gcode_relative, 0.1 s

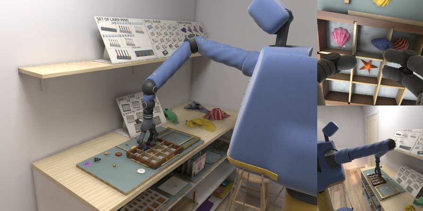R 698 -49 75, 1 1 -100, -2 -100 -1, 41, tips 0 -33 159, 15 31 159, -15 31 159. Base. Camera -80 1105 772, 50 -81 -30, -85 -53 3

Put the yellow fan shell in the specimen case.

G91 G1 X27.0 Y-4.7 Z-1.6 A0.0 B0.3 C3.2 S40.6
